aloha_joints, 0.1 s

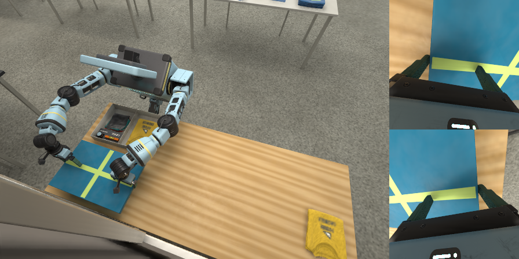R joints 133 20 -102 45 112 -81 22, 709 -199 105, 9 22 -97, 2 -98 -22, 109. L joints 133 14 -103 42 113 -81 26, 708 149 101, 8 -20 -98, -1 -98 20, 110. Torso joints 312. Base. Camera 885 636 1136, -50 -19 -84, -33 94 -2
[2.327, 0.244, -1.800, 0.736, 1.968, -1.416, 0.458, 1.00, 2.328, 0.357, -1.776, 0.786, 1.954, -1.420, 0.392, 0.99, 0.312, 0.000, 0.000, 0.000]

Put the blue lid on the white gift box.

[2.337, 0.250, -1.790, 0.749, 1.972, -1.422, 0.464, 1.00, 2.337, 0.360, -1.765, 0.796, 1.960, -1.428, 0.398, 0.98, 0.312, 0.000, 0.000, 0.000]
